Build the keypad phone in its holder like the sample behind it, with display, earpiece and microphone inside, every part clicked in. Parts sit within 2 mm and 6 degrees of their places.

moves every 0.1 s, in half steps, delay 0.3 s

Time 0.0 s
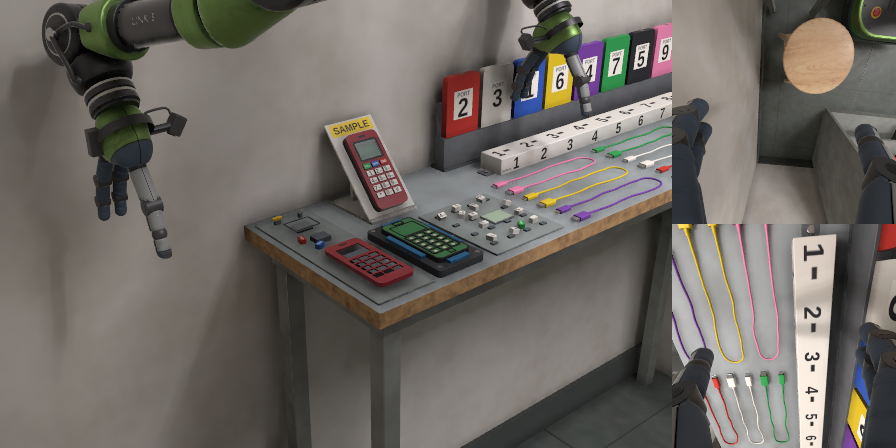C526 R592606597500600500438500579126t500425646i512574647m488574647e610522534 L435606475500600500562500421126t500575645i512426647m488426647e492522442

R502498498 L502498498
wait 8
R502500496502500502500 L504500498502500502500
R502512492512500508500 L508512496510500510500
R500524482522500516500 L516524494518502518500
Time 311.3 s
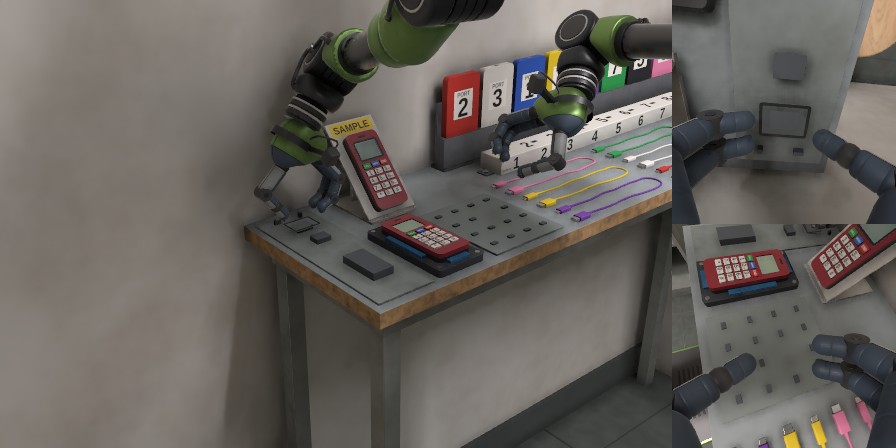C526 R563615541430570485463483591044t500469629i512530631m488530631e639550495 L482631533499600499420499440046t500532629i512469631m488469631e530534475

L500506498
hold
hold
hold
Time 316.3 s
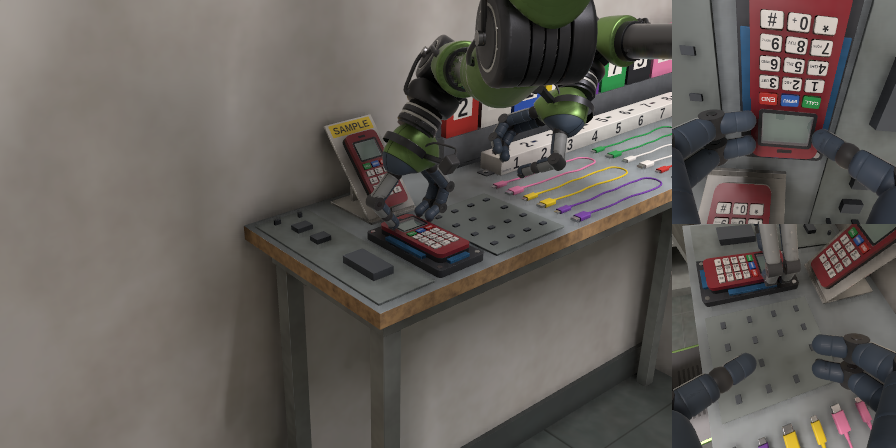C526 R563615541430570485463483591044t500469629i512530631m488530631e639550495 L523630523499600499420499440045t500532629i512470631m488470631e549546453

L500478498
L500482498
hold
hold
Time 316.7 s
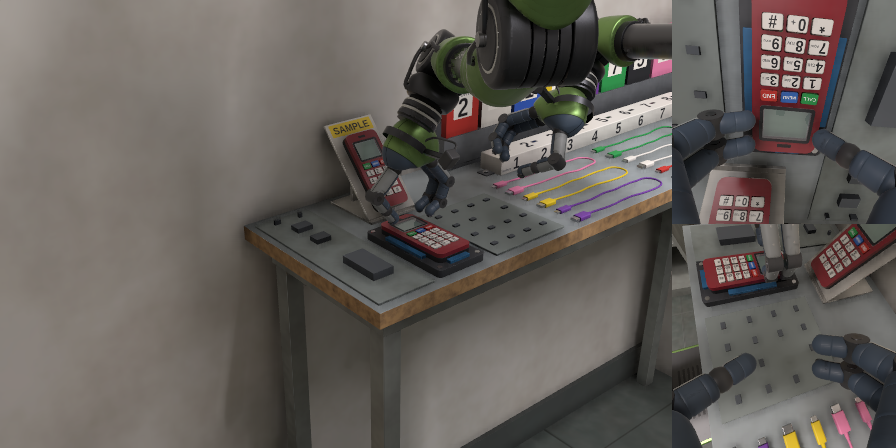C526 R563615541430570485463483591044t500469629i512530631m488530631e639550495 L523628523499600499420499440045t500532629i512469631m488469631e549546452

hold
Lt500496500i500504500m500504500
Lt500488500i500512500m500512500
Lt500492497i500506498m500506498
Lt500498500i500502500m500502500
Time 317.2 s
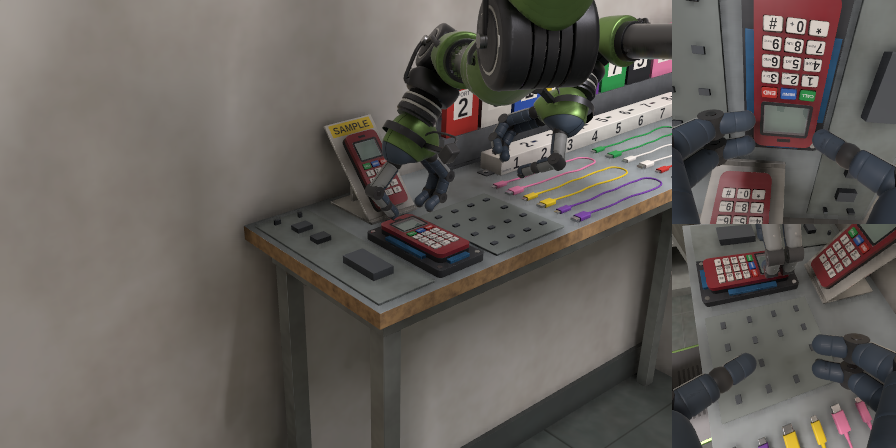C526 R563615541430570485463483591044t500469629i512530631m488530631e639550495 L523626523499600499420499440045t500532629i512469631m488469631e549546452

Lt500498500i500502500m500502500
Lt500487494i500511496m500511496
Lt500498501i500503500m500503500
Lt500495499i500504499m500504499
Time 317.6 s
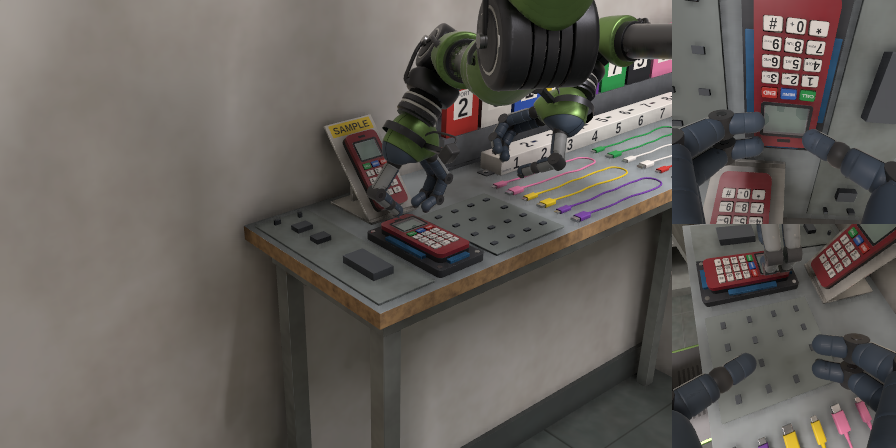C526 R563615541430570485463483591044t500469629i512530631m488530631e639550495 L523626523499600499420499440030t500524629i512476630m488476630e549546452

L502500498t500504503i500498502m500498502
L500512496502500500500t500502502
L500522496502500498500t500503502
L500526496
